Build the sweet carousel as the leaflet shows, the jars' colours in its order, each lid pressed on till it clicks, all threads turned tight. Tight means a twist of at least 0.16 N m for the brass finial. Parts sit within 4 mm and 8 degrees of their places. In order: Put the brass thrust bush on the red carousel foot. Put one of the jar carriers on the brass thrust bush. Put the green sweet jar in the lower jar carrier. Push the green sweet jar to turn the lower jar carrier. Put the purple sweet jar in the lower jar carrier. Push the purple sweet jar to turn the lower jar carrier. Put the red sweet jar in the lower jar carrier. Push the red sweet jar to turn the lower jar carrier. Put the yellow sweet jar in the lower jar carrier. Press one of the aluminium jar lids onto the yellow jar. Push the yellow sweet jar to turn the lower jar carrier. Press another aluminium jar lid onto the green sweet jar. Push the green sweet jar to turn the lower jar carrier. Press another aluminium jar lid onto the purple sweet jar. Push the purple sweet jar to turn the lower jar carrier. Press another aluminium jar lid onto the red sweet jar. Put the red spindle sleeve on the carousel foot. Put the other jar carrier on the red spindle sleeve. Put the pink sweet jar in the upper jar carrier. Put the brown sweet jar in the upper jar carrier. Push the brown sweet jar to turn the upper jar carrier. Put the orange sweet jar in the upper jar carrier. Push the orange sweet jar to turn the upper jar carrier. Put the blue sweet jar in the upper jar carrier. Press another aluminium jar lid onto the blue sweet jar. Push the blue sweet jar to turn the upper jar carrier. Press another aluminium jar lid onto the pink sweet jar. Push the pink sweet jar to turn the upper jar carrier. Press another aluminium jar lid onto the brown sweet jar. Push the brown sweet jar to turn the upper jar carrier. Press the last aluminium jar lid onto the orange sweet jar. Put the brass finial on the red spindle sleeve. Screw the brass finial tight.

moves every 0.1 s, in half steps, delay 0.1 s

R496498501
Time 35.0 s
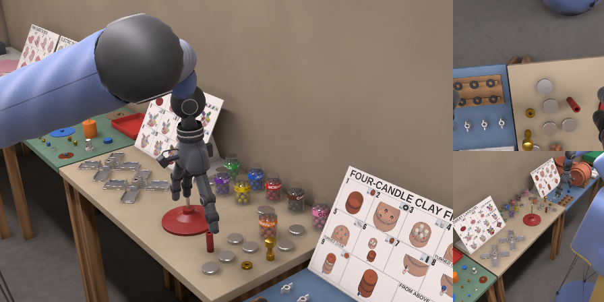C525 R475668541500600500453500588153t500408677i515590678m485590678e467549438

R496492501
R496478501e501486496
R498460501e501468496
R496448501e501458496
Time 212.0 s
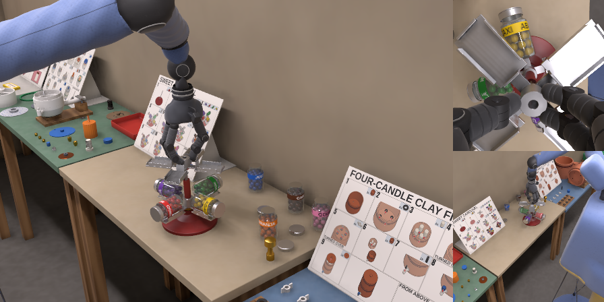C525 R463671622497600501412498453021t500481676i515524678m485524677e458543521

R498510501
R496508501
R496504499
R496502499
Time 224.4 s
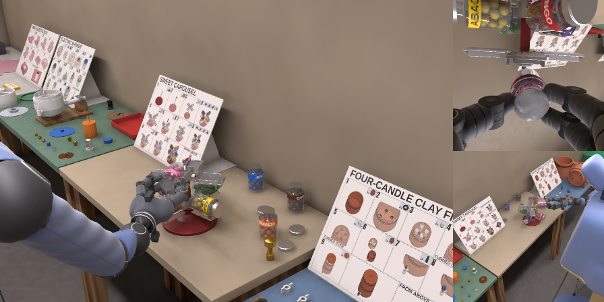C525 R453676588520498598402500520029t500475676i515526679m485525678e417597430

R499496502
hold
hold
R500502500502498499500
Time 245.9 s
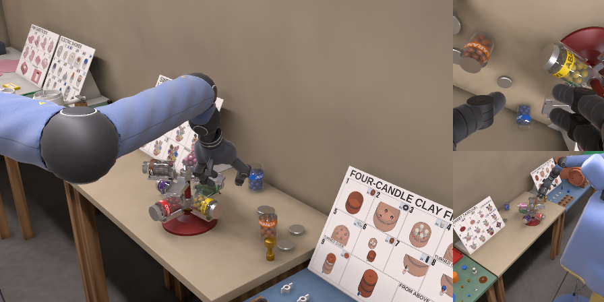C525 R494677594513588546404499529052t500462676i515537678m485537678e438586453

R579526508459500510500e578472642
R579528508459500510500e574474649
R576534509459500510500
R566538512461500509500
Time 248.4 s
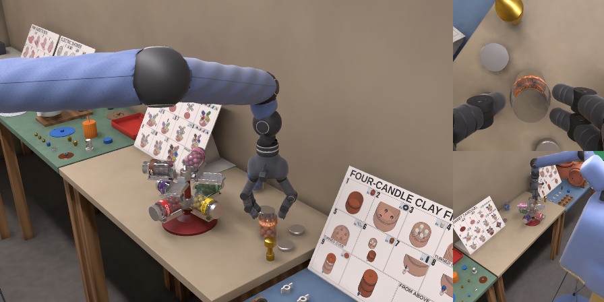C525 R521704595500600500404500529052t500462676i515537678m485537678e463578511

Rt500504500i500495500m500496500
Rt500504500i500495500m500496500
Rt500504500i500495500m500496500
Rt500504500i500495500m500496500
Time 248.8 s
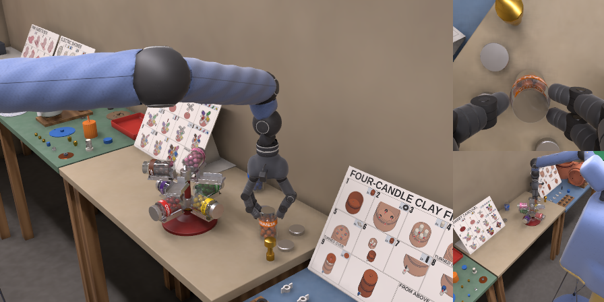C525 R521704595500600500404500529042t500467676i515531678m485532678e463578511

Rt500504500i500495500m500496500
Rt500504500i500495500m500496500
Rt500499500i500495500m500496500
Rt500499500i500499499m500496500
Rt500511497i500492497m500494498
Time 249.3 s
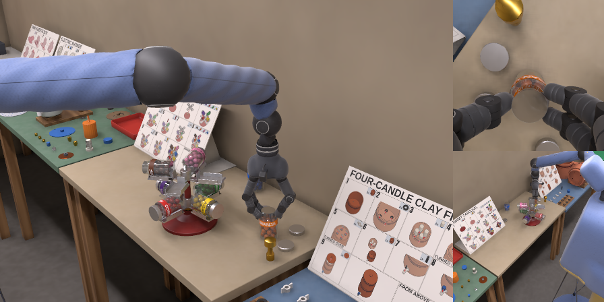C525 R521703595500600500404500529034t500470677i515526679m485526678e463578511

Rt500523492i500485495m500487496
Rt500527490i500481494m500484494
Rt500520493i500483495m500485495
Ri500482494
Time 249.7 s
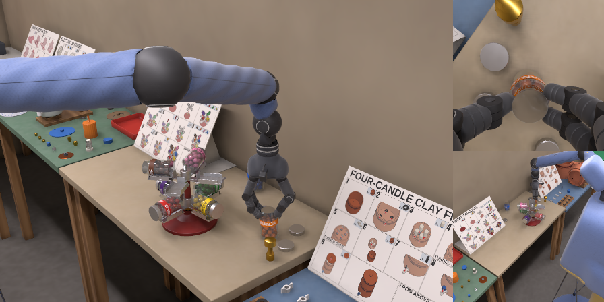C525 R521703595499600500404500529031t500474676i515527679m485527678e463578511

Rt500517494
Rt500519493i500480493m500482494
Rt500522492i500478492m500480493
Rt500524490i500476491m500478492
Rt500526489i500475490m500477491
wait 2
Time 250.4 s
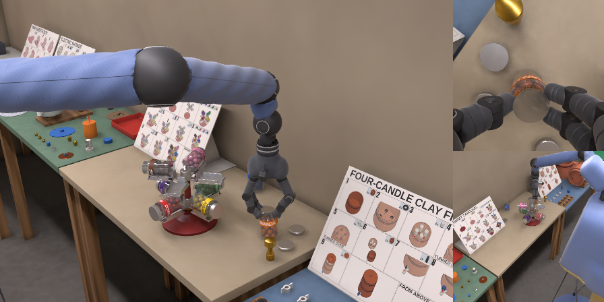C525 R521703595499600500404499529031t500474675i515527679m485527678e463578511

R496488499501500498500
R493476498505500496500
R484458494513500494500t500522491i500476491m500478492
R472446490523498493500t500517494i500481493m500483494
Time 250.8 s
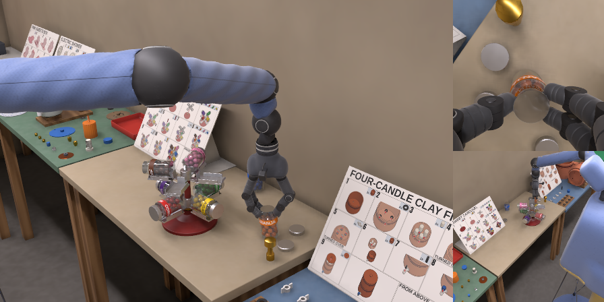C525 R520702595500600501404500529030t500475675i515527679m485527678e462577509

R461442482531498491500t500518494i500480493m500482494
R452444479536498489500t500521493i500478492m500480493
R444450479539498491500t500523491i500476491m500477492
R439454478539498491500t500525490i500475490m500476491e430522356
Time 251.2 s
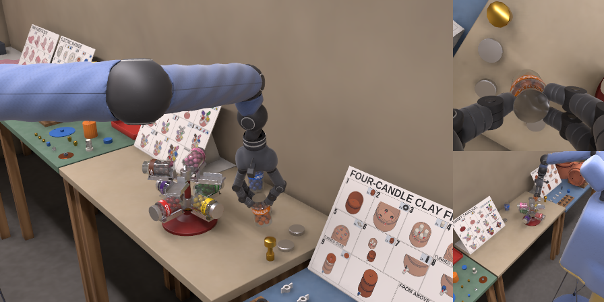C525 R514691592507598521404501528031t500474676i515527679m485527678e455577483

R438456481539498491500
R435460480539496491500
R435460480541496490500
R435464478541496490500
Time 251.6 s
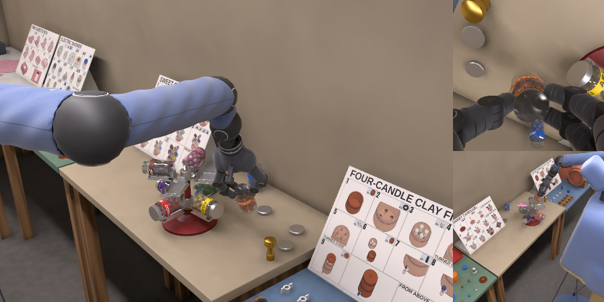C525 R501682588514588546404501527030t500474675i515527679m485527678e440582455

R434464480541496492500
R432466481541496492500
R430470483539498491500
R431472485539498491500
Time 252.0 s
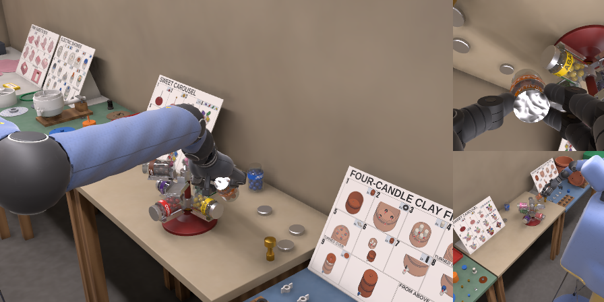C525 R488674584518571569403500525030t500474675i515527679m485527678e420589433

R430476488541496490500
R426480489541496490500
R425484493541496490500
R425490499541496492500
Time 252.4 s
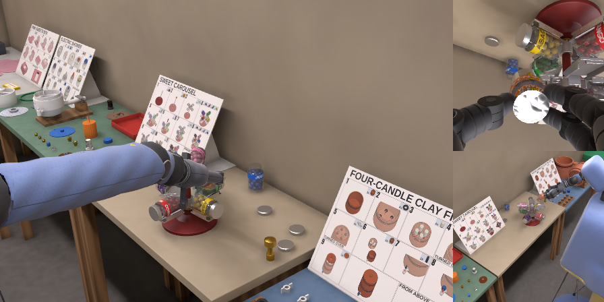C525 R474669582521549585403501524030t500474675i515527679m485527678e403592419

R429500508541498492500
R432514516541498490500
R442530523541498490500
R456542526539498491500
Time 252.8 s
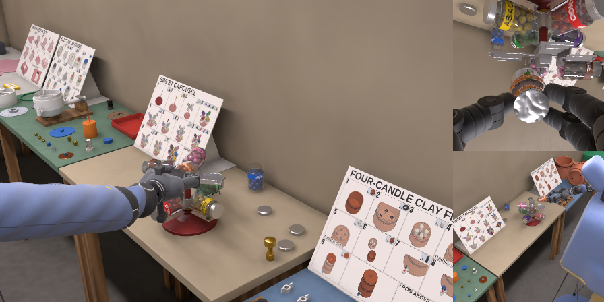C525 R458669584522518596402500522030t500474675i515527679m485527678e402594419

R471540523531498493500
R484532517521498494500
R490516509512500497500t500522492i500476491m500478491
Rt500519493i500479492m500480492
